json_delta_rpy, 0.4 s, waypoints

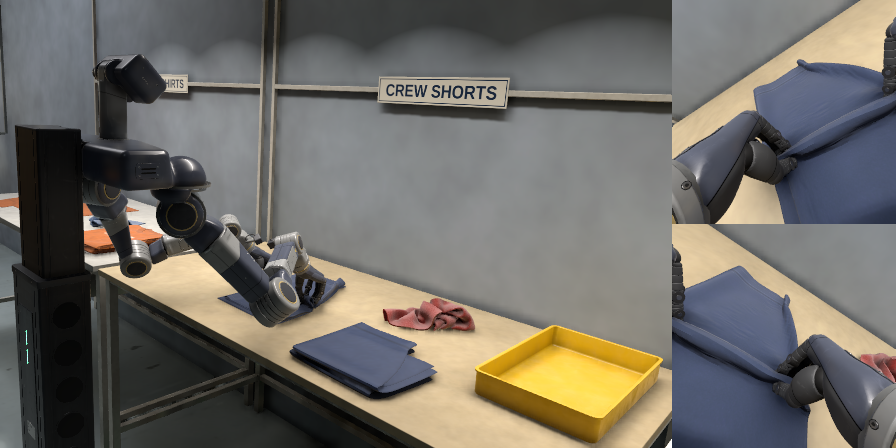R 595 -86 24, 3 16 -99, 100 0 3, 4, tips 15 32 124, 22 50 126, 1 51 125, -13 48 122, -28 49 110. L 594 99 24, 4 -16 -99, -100 -1 -4, 4, tips 18 -31 124, 22 -50 126, 4 -50 125, -13 -46 121, -28 -49 110. Base. Camera -577 -1295 612, 71 67 -20, 69 -72 6

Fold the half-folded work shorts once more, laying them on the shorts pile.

{"right": {"position": {"x": -0.9, "y": -0.8, "z": 44.9}, "rotation": {"roll": 0.1, "pitch": -1.3, "yaw": -0.5}, "grip": 0.01, "thumb": {"thumb_x": 4.4, "thumb_y": 39.8, "thumb_z": -18.9}, "index": {"index_x": -3.9, "index_y": -22.1, "index_z": -11.0}, "middle": {"middle_x": 3.1, "middle_y": -10.0, "middle_z": -4.9}, "ring": {"ring_x": 0.4, "ring_y": -1.5, "ring_z": -0.6}, "little": {"little_x": 0.1, "little_y": 0.0, "little_z": 0.0}}, "left": {"position": {"x": -1.2, "y": 1.3, "z": 43.4}, "rotation": {"roll": 0.0, "pitch": -1.0, "yaw": 0.5}, "grip": 0.00, "thumb": {"thumb_x": 1.6, "thumb_y": -38.2, "thumb_z": -18.0}, "index": {"index_x": -3.3, "index_y": 22.3, "index_z": -11.1}, "middle": {"middle_x": 0.2, "middle_y": 8.8, "middle_z": -4.8}, "ring": {"ring_x": 0.9, "ring_y": 3.1, "ring_z": -1.6}, "little": {"little_x": 0.1, "little_y": -0.4, "little_z": 0.0}}}
